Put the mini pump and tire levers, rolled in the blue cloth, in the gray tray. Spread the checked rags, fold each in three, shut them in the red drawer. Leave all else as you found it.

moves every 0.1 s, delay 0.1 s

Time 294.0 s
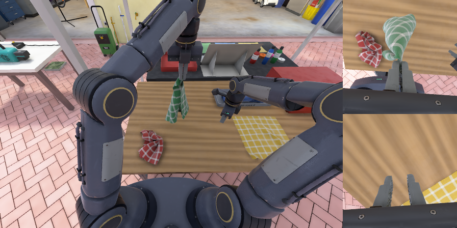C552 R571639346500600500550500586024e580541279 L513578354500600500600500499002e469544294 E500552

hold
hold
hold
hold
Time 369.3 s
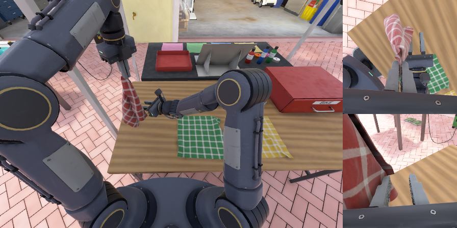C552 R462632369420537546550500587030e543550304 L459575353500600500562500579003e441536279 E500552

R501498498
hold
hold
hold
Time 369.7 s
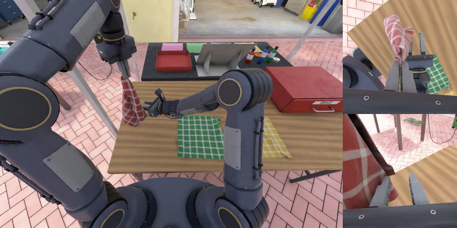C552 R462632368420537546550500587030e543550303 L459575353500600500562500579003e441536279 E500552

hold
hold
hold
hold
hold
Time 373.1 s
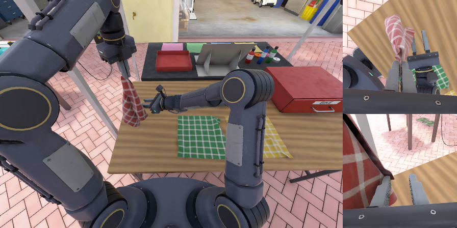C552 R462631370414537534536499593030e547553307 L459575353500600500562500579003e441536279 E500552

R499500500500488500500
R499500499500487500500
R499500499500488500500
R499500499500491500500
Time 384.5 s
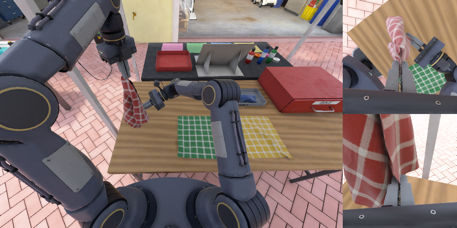C552 R459632360414537465463500593002e540569320 L459575353500600500562500579003e441536279 E500552

hold
hold
hold
hold
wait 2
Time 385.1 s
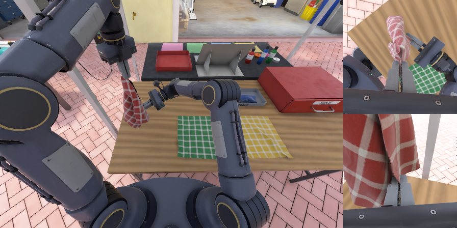C552 R459632360414537465463500593002e540569320 L459575353500600500562500579003e441536279 E500552

hold
hold
hold
R505500499500501498500 L500500499500504500500
R510500499501501496500 L499502500500508500500
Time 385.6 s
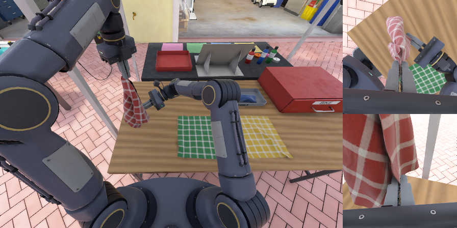C552 R459632360414537465463500593002e540569320 L459575353500600500562500578003e441536279 E500552

R515500499501502494500 L497503500500512500500
R517500499501502493500 L497503500500515500500
R519500499502502492500 L496504500500517500500
R519500499502502492500 L496504501500517500500
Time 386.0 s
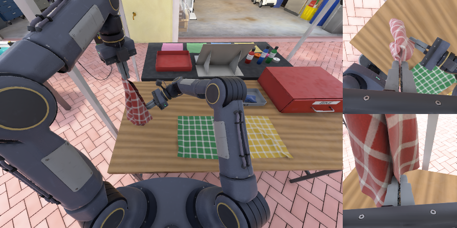C552 R465633360417545468465502594002e542565318 L457577353500600500576500565003e440536279 E500552

R518500499502502492500 L496504501500517500500
R518500500501503492500 L497504500500517500500
R517499500501502492500 L496504500500518500500
R517499499502502492500 L496504500501518500500
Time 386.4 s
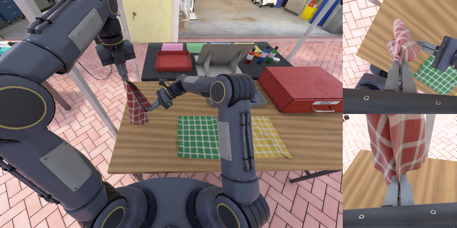C552 R472633360421555472469503595002e543560314 L456579354500600500589500545003e439536279 E500552

R516499499502502491500 L496504501501518500500
R515498499502503491500e496490489 L496504501500517500500
R515497500502503492500e496491489 L495504501500517500500
R515496499502503492500 L496504500500517500500
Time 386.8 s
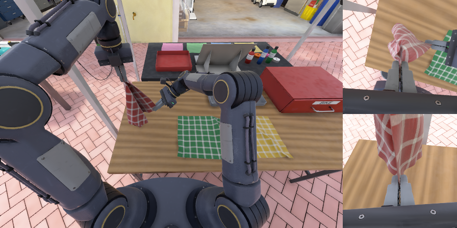C552 R479632360428565477473504596002e543555310 L454581355500600500598500521003e437536279 E500552

R515494499501502492500 L496503500500517500500
R514493499501502491500 L496503500500518500500
R513492500502502492500 L496504501500517500500
R513491499502503492500 L496504501500517500500
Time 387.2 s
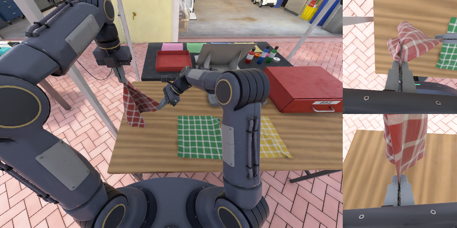C552 R485630360435574480476506597002e543551305 L452583356500600500600500496003e436537280 E500552

R512491499502503492500 L496504501500517500500
R511491499502502491500 L496504500500518500500
R511491499501502491500 L496504500500518500500
R510490499501502492500 L496504500501517500500
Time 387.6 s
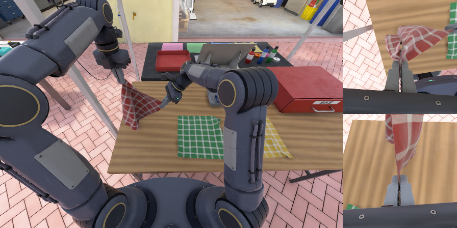C552 R489626360444581484480506598002e542548300 L450585356500600500596500472003e434537280 E500552

R510490499502503492500 L496504501501517500500
R510489499502503492500 L496504501500517500500
R510488499502502492500 L496504501500517500500
R510488500501502492500 L495504501500517500500
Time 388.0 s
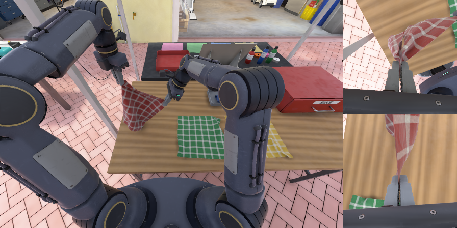C552 R493622360453587488485505599002e541545296 L448587357500600500586500449003e433538281 E500552

R508488499501502491500 L496504500500517500500
R508487499502503491500 L496504500500517501500
R507486499502503492500 L496504500500518501500
R507485499502503492500 L496503501500518500500
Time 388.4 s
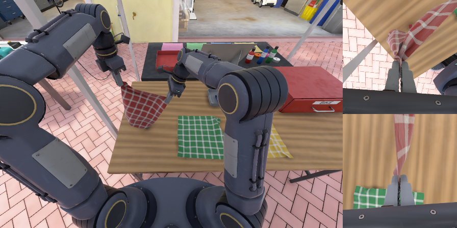C552 R497617360464593491489505599002e539543293 L446589358500600500571500430003e432538281 E500552

R505485499501502492500e489498494 L495504501500517500500
R503485499501502492500 L495504501501517500500
R503485499502502492500 L495504500501517500500
R503484499502503491500 L496504500500517500500
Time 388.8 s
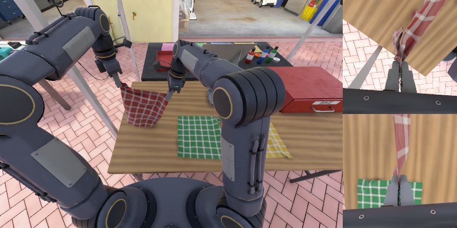C552 R498612360474596494492504600002e535542289 L445591359501600500552500414003e431539282 E500552

R502483499502503491500 L496504501500517501500
R502484499502502492500 L496504501500518501500
R502483499501502492500 L496504500500517500500
R502481499501502492500 L496503500500517500500
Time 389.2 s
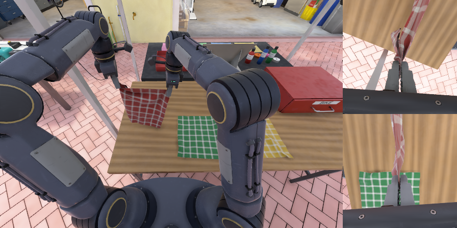C552 R499606360484599497496502600002e532542287 L443593359500600500532500405003e430539282 E500552

R501481499502503492500 L495503501500517500500
R500481499502503492500 L496504501500517501500
R500484498501502493500 L496503500501514501500
R500489499501501496500 L497502500501509501500
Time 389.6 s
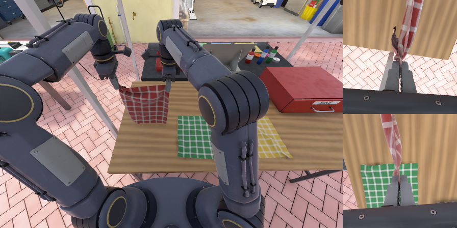C552 R498597360497600500500500600002e528542287 L441595360500600500505500400003e428540283 E500552

R501494499 L498500499500505500500
hold
hold
hold
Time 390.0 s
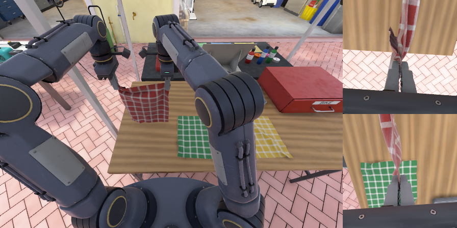C552 R498595360500600500500500600002e526543287 L441595360501600500498500400003e428540283 E500552

hold
hold
hold
hold
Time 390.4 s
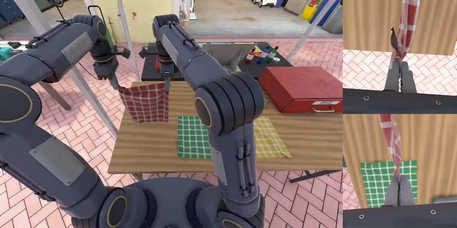C552 R498595360500600500500500600002e526543287 L441595360501600500498500400003e428540283 E500552

hold
hold
hold
hold
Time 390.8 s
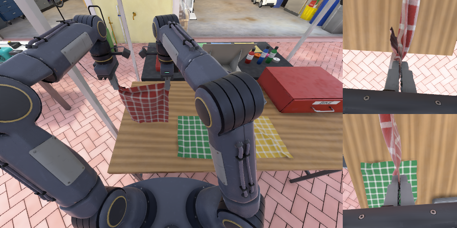C552 R498595360500600500500500600002e526543287 L441595360501600500498500400003e428540283 E500552

hold
hold
R503500500 L501499500500496501500
R503500502 L501499502500492501500
R504500503 L502500503500488501500
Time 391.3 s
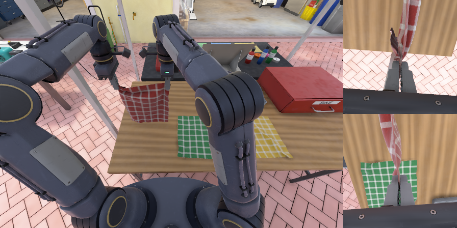C552 R498595360500600500500500600002e526543287 L441595360501600500501500400003e428540283 E500552

R504500504 L502500504500486501500
R504500505500500500500 L503500504500484501500
R504500505 L503499504500484501500
R504500504 L503499505500484501500
